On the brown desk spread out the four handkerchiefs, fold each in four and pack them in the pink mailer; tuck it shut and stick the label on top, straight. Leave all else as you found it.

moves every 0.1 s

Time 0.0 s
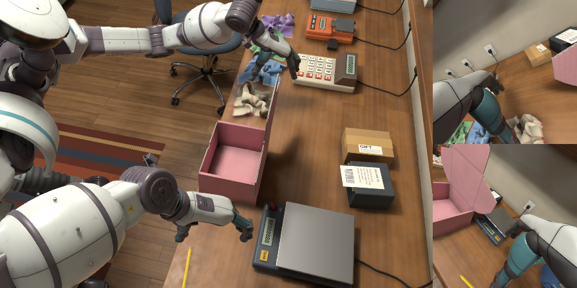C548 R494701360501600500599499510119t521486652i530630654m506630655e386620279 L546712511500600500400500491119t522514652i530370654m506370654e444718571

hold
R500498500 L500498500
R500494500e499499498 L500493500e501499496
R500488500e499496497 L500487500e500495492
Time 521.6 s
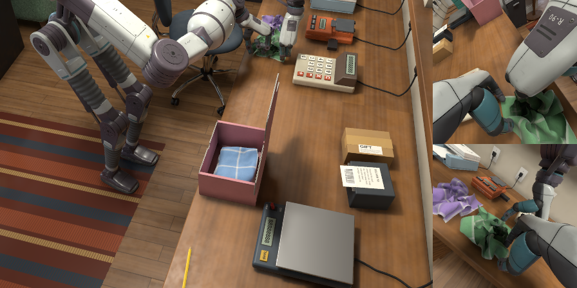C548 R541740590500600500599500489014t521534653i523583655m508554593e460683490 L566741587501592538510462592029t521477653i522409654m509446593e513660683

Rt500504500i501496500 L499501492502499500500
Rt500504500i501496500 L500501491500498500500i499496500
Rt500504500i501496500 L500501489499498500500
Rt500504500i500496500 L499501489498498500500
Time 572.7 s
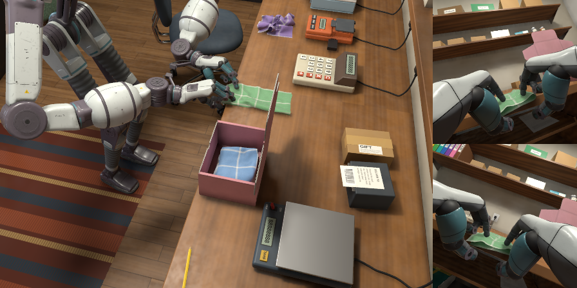C548 R507748521574567507567428482030t521523653i522592655m509554593e355708459 L510750539552563442433572518029t521476653i522408655m509446593e503686672

hold
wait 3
R500501500 L500501500
R500502500 L500502500
R500502500 L500502500
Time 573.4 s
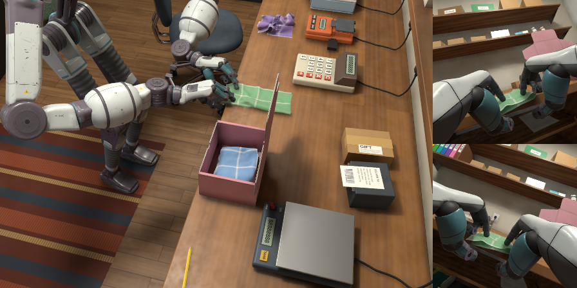C548 R507749521574567507567428482030t521523653i522592655m509554593e354709459 L510750539552563443433572518029t521476653i522408655m509446593e503687672

R500502500 L500502500
R500502500 L500503500
R500503500 L500503500
R500500500 L500499500
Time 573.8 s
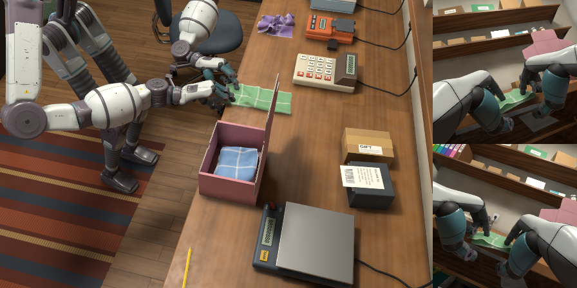C548 R507749521574567507567428482030t521523653i522593655m509554593e354709460 L510751539552563442433572518029t521476653i522406655m509446593e502687672

Li500501499
hold
hold
hold
L500500500i500500501
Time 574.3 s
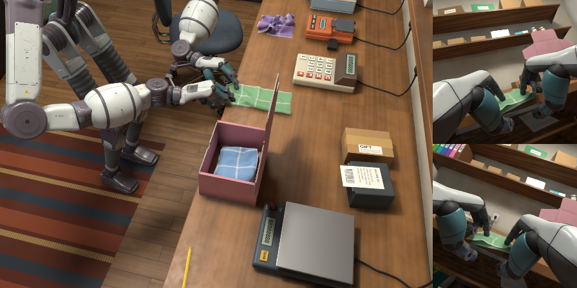C548 R507749521574567507567428482030t521523653i522593655m509554593e354709460 L510751539552563443433572518029t521476653i522407654m509446593e502687672

hold
R500501500
R500502500
R500503500i499499500
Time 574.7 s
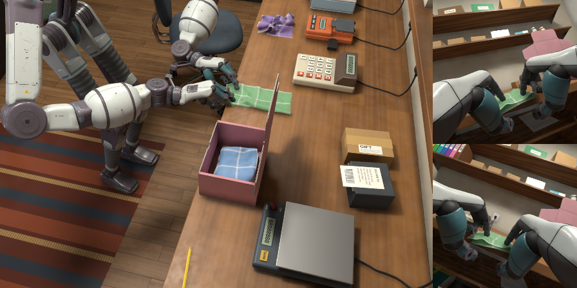C548 R507749521574567507567428482030t521523653i522593655m509554593e354709460 L510751539552563443433572518030t521476653i522407655m509446593e502687672

R500500500
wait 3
Ri500498499
Li499501499
R501500499t500503500i500496500 Lt500496500i500505500
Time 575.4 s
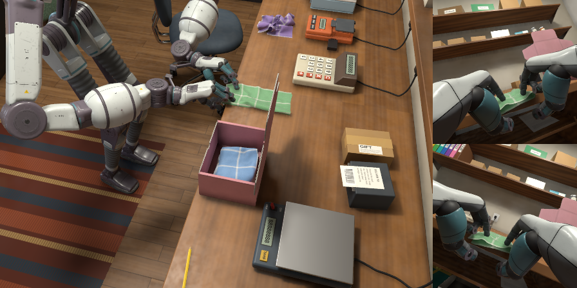C548 R507749521574567507567428482030t521523653i522593654m509554593e354709460 L510751539552563443433572518029t521476653i522407655m509446593e502687672

R501498499t500505500 L501499500t500495500i500506500
R501498500i500496500 L501498500t501495500
R501498500t500504500i501495500 L501498500t500496500i501507500
R501497500t500504500i501495500 L501498499t500496500i501507500
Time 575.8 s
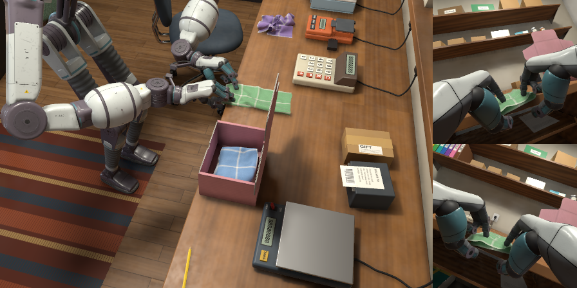C548 R507748521574567507567428482023t521528653i522589655m509554593e354709460 L510750539552563443433572518021t521471653i522412655m509446593e503687672

R501497500i501495500 L501498499t500496500i501507500
R501497500t500504500i500495500 L500498500t500496500i501508500
R500497500t500504500i500495500 L500498500t500496500i501508500
R500497500t500504500i500495500 L500497500t500496500i501509499
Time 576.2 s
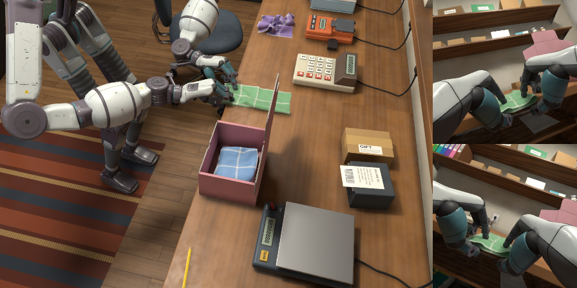C548 R508747521574567507567428482016t521532653i523583655m509554593e355709459 L510749539552563443433572518014t521466653i523418656m509446593e503686672

R500496500t500504500i501495500 L500496500t500495500i501509499
R500494500t500504500i501495500 L499495500t500495500i501509499
R499492500t500504500i501495500 L499493500t500495500
R499492500t500504500i500495500 L499491501t500495500i501506500
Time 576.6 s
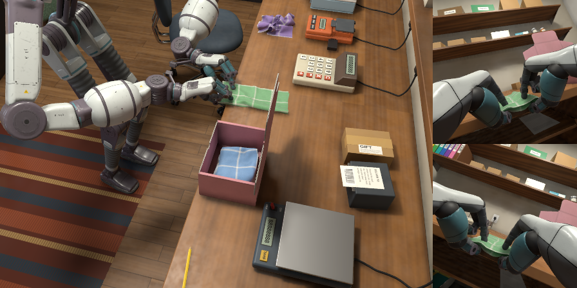C548 R507745521574567507567428482008t522537653i524577655m509554593e354708458 L510747539552563443432572518003t522460653i524428655m508446593e503686673

R499491499t500504500i500495500 L500491501t500495500i501505500
R500491499t500504500i501495500 L500491500t500495500i501505500
R501492499t500505500i501495500 L501491499t500495500i501506500
R502493500t500505500i501495500 L502492499t499495500i500505499
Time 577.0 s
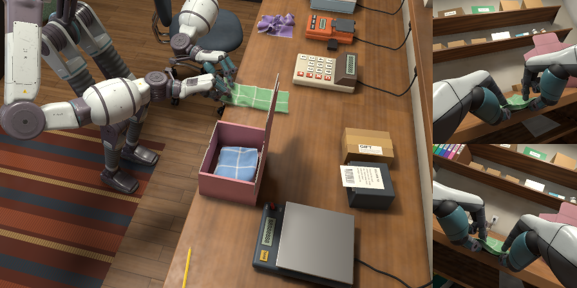C548 R507741520574567507567428482000t522542653i525571655m509554593e355707457 L510743539552563443433572518000t522454654i525434655m508446593e503684674

R503493500t499505500i500495500e505497496 L502494499t499494500i500505499e504495499
R502494500t499505500i500495500 L502496500t500496499i500503499
Rt500505500i501495499 L501498499t501490497i502509497m500500499
Rt500506500i501494499 Lt502485495i503517494m500500496
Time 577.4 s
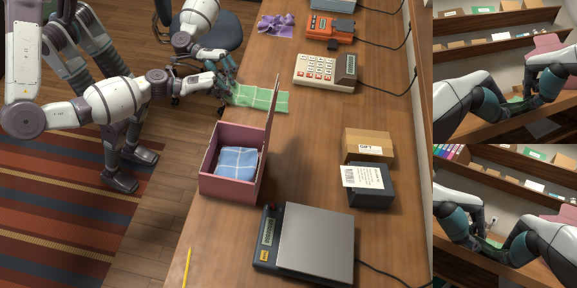C548 R508739520574567507567428482000t521547654i525567656m509554593e356706456 L511741539552563443433572518000t521454654i525434655m508446592e504683674

Rt500507499 Lt502480493i504521492
Rt501508497i501492497m500500499 Lm500500496
Rt501516495i502485495m500500496 Lm500500496
Rt502522492i504480492 Lm500500496
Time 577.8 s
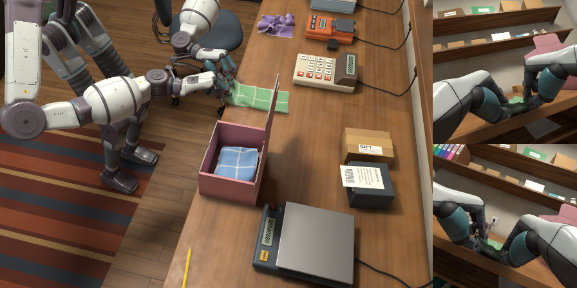C548 R508739520574567507567428482000t521546654i525565655m509554591e356706456 L511741539552563443433572518000t522454654i530436655m509446587e504683674

Rt502523492m500500496 Lm500500496
Ri501480492m500500496 Lm500500496
Rm500500496 Lm500500496
Rm500500496 Lm500500496
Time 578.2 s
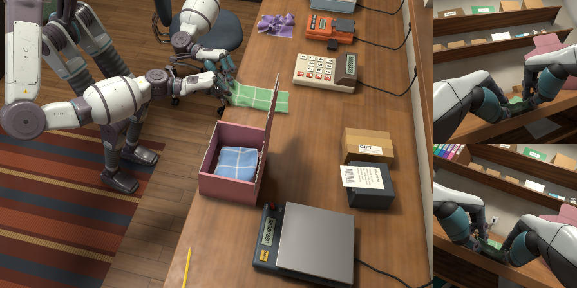C548 R508739520574567507567428482000t514551652i525565655m509554586e356706456 L511741539552563443433572518000t522454654i530437655m509446582e504683674

Rt509518495m500500496 Lm500499497
Rm500500496
Rm500500496
R501499500m500501497 L500499501
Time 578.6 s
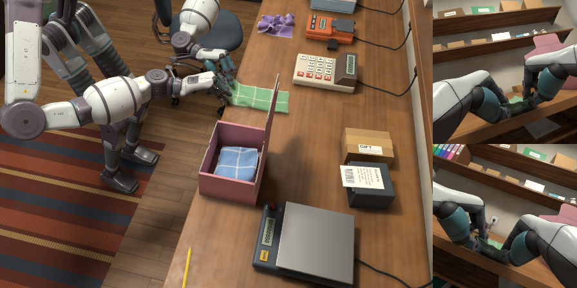C548 R508739520574567507567428482000t514552653i525565655m509555580e356706456 L511741539552563443433572518000t522454654i530437655m509445579e504683674

R501497500500500501500 L501496500
R502494499500500502500 L502492500500501501500
R504489498501500503500 L505487499500501503500
R507484498501500504500 L508483499500502505500
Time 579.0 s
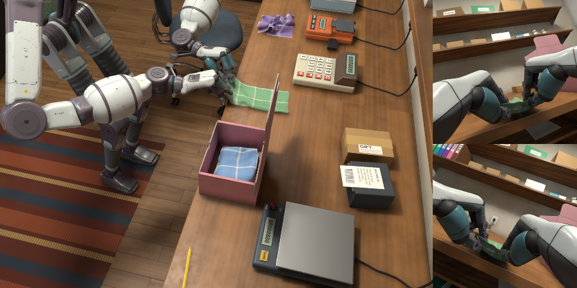C548 R509736520572569508569430482000t514552653i525565655m509555579e357705454 L512738538550564442431570519000t522454654i530437655m509445579e505681675

R511479497501500505500 L511479498501503506500
R514478496501500507500e525485482 L513477498501503507500e511477509
R516477495502500509500e531482480 L516477497501504509500e512473510
R519479494503500510500e533480481 L519479496501504510500e511471511
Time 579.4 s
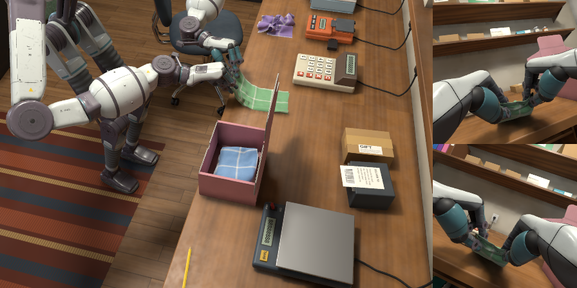C548 R514728519565575509575437480000t514552653i525565655m509556579e367699447 L517729537541570441425563523000t522454654i530437655m509445579e509672679

R521480494503500510500e535480484 L521480496501505510500e510471511
R521483494502500511500 L521483496501505511500e509472510
R521486495502500512500 L522486496501505512500e509472509
R520487495503500511500 L520487496501504511500
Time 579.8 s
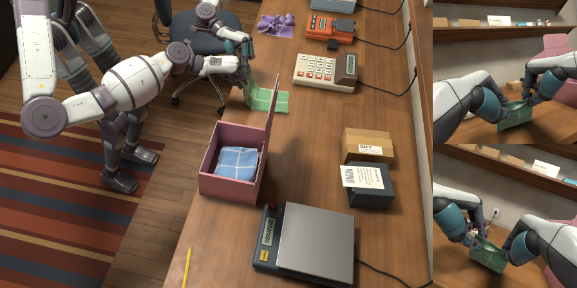C548 R522721517553584513584450478000t514552653i525565655m509556579e381691441 L525722535525576440418550529000t522453654i530437655m509445579e513660683

R514492496502500508500 L515492497501503509500
R509495497501500506500 L510496498501503506500
R507496497501501505500 L507496497501502504500e507485498
R508496497501500504500 L505495496500502504500e515471490
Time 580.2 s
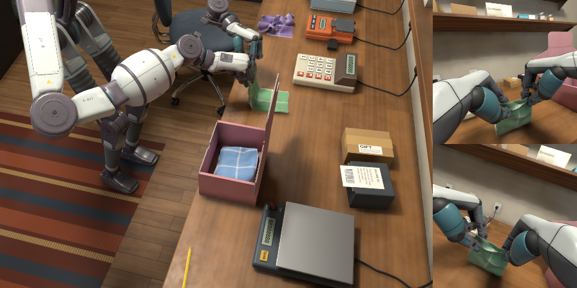C548 R527718516545588515588459477000t514552653i525565655m509556579e389687439 L529720534515579440415541533000t522453654i530437655m509445579e516653684

R508497497501500504500 L506496497500502505500e522457484
R508498497501500504500 L508498497501502505500e524450479
R507499498501500504500 L506500496501502505500e524448473
R507498498501500504500 L507498498501502504500e522443468
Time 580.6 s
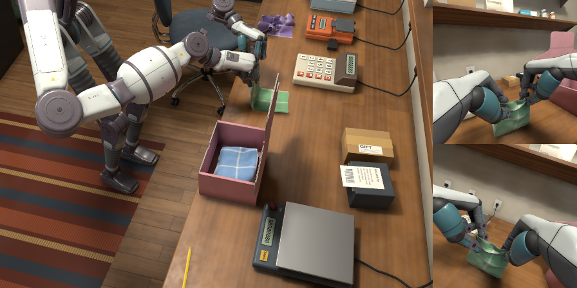C548 R530717514540590516590464476000t514552653i525565655m509556579e394684438 L532719532508579440414536536000t522453654i530437655m509445579e525635675

R507500499501500504500 L509499501502501504500e518446470
R508498498501500504500 L510498500502501504500e512456474
R508500498501500504500 L509500499502501505500e509463478
R512499496501500505500 L513500497502502506500e508461474
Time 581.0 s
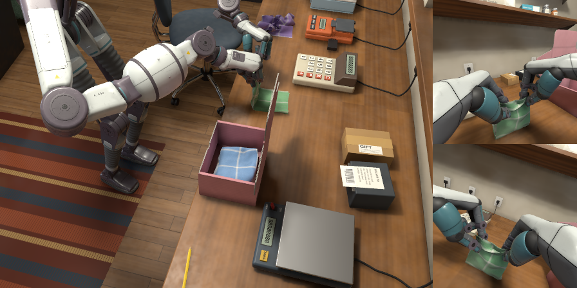C548 R533717514535592518592470476000t514552653i525565655m509556579e398682438 L535719532502581441412530538000t521453654i530437655m509445579e530616664

R518505495502500509500 L519504496503503509500e507458470
R524505493503500511500 L524505494503504511500e504465474
R525508493503500512500 L525508494504505512500e503475479
R523512494502500512500 L523512495504504512500e503486480
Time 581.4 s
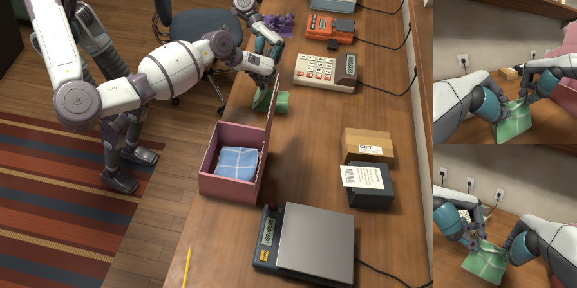C548 R541720511521595522596485475000t514552653i525565655m509556579e409677439 L544721530487582444411516543000t520453654i530437655m509445579e532603654

R521515495502500512500 L521514496504502512500e503492480
R521512494503501510500 L521512495504501510500e503495478
R518519495503501511500 L518520496505501510500e504501477
R516523495502500510500 L517523496504501509500e504506478
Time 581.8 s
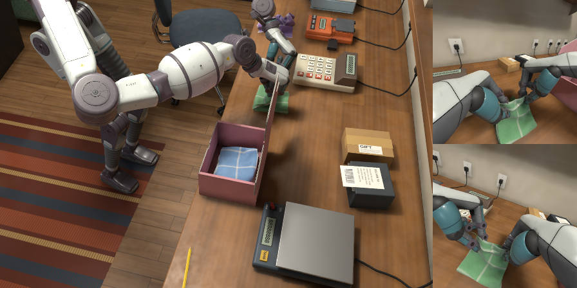C548 R548727510505596526597502474000t514552653i525565655m509556579e420675442 L551729528472582450411498546000t520452654i530437655m509445579e534602645

R517520495501500507500 L517520496503501507500e503506481
R513522496501500506500 L513521498503500505500e503509482
R510520497501500504500 L509521498503500504500e503512483
R507515497500500503500 L507516498502500503500e502510487
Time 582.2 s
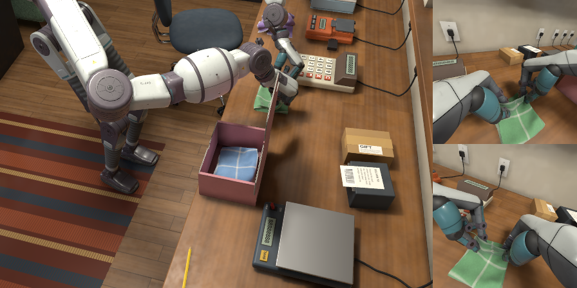C548 R554736508495596528596512475000t514552653i525565655m509556579e427676447 L557737527464581454412488547000t520452654i530437655m509445579e535606638

R504510498500500502500 L505510499e501505492
R502506499 L502506501e500501496
Le500501498
L500499500500499500500
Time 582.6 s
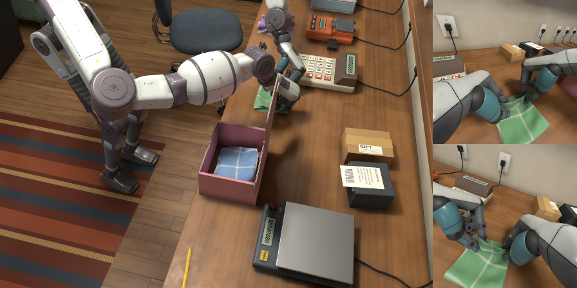C548 R555739508493596529596514475000t514552653i525565655m509556579e429676448 L558740526463581454413487547000t520452654i530437655m509445579e535608636

hold
hold
hold
R502500499t508514495i502482493m500500501 L502500500t503484494i498517493m500500501
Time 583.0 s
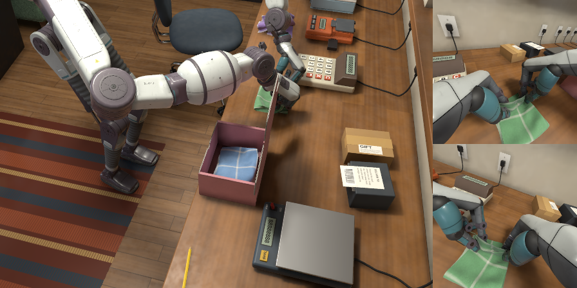C548 R555739508494596529596514475000t514552653i525565655m509556579e429676448 L558740526464581454412486546000t520452654i530437655m509445579e535607635

R504500499500501499500t508509497i501489496m500499506 L504500499t502489497i497511496m500501506
R506501498499501498500t507498500i500500499m500499511 L506500499499500498500t502498499i496498499m500501511
R506501498499500497500t508498501i500501500m499501509 L508500499499500497500t503498500i498497500m500498509
R507500499499500496500t509495501i500505500m500500507 L508501499498500496500t504501500i498494500m500500508
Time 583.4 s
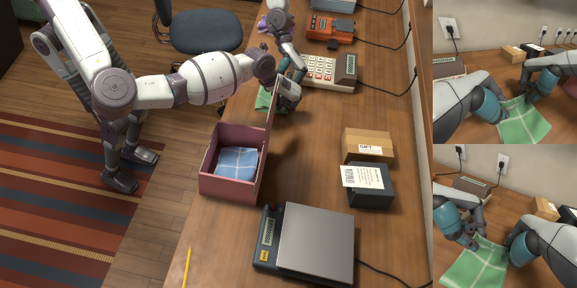C548 R557739507496596528596511474000t517548653i525567655m509555589e429677449 L560740526465581454412489546000t519453653i526433655m509445588e535609636

R507499499499500495500t507493500i499508499m500500504 L507500499498500496500t504505500i498491499
R507499499499500494500t504489500i498512499 L506499499498500495500t502510499i497487498
R507497499499500494500t500499500i499502500 L508496498497500495500t500501500i499499500e500509509
R505497499499500495500t498500500i500501501 L505497499497500496500t499501500i500500501e500509509
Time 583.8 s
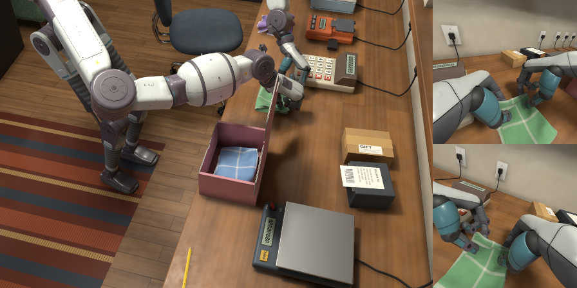C548 R561738506504596526597504474005t524540653i524576655m509555593e428678449 L564740525471582451412496547004t522459653i524423654m509446593e535611638

R504496499499500496500t498498500i500502500 L504496500498500497500t499503500i500499501e499503508
R503493499499500497500t499493500i499507500 L503492498498500497500t499508500i499493500e499499505
R502492499499500497500t499490500i499509500 L502493499499500497500t500510500i499491500e499497505
R500493500499500497500t500492500i499507500 L500494500499500497500t500508500i499493500e500498503
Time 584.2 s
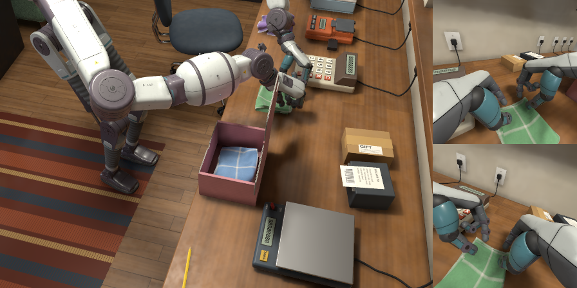C548 R562736506508597525597498474012t521535653i523581655m509555593e427678449 L565738524474582449411501546012t521465653i523419655m509446593e535612640

R501490500499500497500 L501490500499500497500
R500491500t500498500 L500491500499500498500
R500493500500500499500 L500492500499500499500i500499500
R500497500500500499500
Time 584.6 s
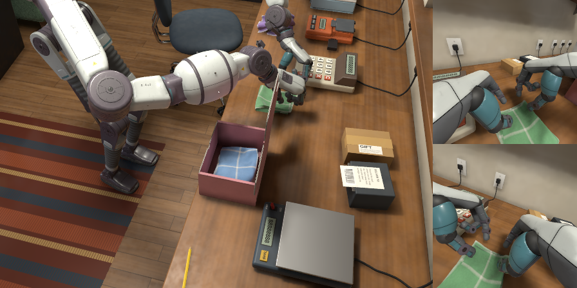C548 R562732506511596524596495474018t521531653i523585655m509555593e427678448 L565734524477582448412505546018t521469653i523415655m509446593e535609641

hold
hold
hold
R499499501t500499500i500502500 L501496503500502499500t500501500i499499500
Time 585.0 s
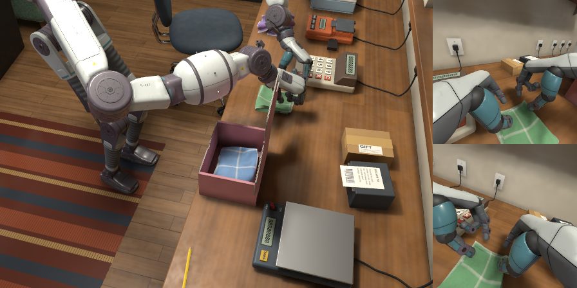C548 R563732506512596524596495474018t521531653i523585655m509555593e426678448 L565734524477582448412505547018t521469653i523415655m509446593e535609641

R498497501499500501500t500495500i499505500 L501491506501504499500t500505500i499495500
R497495502498500502500i499505500 L501482513502507498500
R496493503498500502500t500499500i500501500 L502475519503510497500t501500500i500499500
R493493505498500503500t500498500i500502500e503492497 L503472526503513496500t500502500i500498500
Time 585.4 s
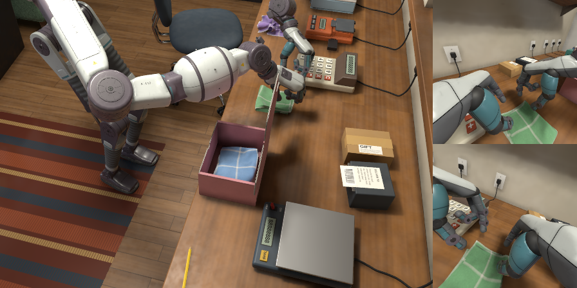C548 R561730507509597522597496474024t521527653i522589655m509555593e427677448 L566726531474585453418507557023t521472653i522411655m509446593e534605649

R491494506497500503500t500497500i499503500 L503474531503514496500
R491495507497499503500i499503500 L504478536504514495500t500503500
R491498507498499504500 L504483539504514494500
R490498508499500504500 L503486541504514494500
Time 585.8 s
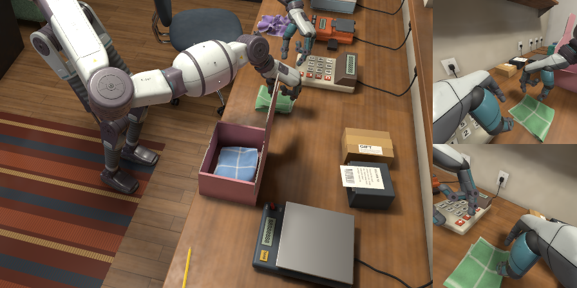C548 R557729509505598518597500475028t521524653i522592655m509555593e428675447 L567717546473589463432509572027t521475653i522409655m509446593e529606669

R489499509499500503500 L503488543504514494500e480518549
R489499509498500503500 L503488544503514494500e479517545
R488499509498500504500 L503490544503514494500
R488500510499500504500 L504494545504513494500
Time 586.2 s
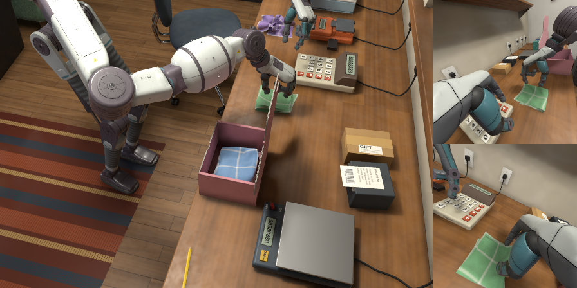C548 R551728513500599516597504474029t521524653i522592655m509555593e428674447 L569713565476593473449511585027t521475653i522409655m509446593e520613687

R489500509499500503500 L506495544504513494500i499499499
R490500508498500503500 L506497544503512494500t500502500i499498499e483509526
R490501508498500503500 L507499543502511495500e484507523
R491501508498499503500 L507500543501510495500i500498500e485507520
